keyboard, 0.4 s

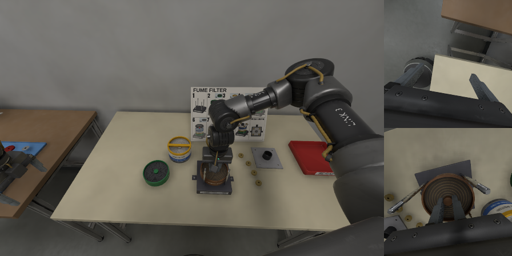R 97 582 352, 0 100 0, -100 0 4, 21. L -563 508 244, 0 100 0, 5 0 100, 110. Base. Camera 1520, 0 70 72, 100 0 0

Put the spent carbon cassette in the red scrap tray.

R> r91 x9
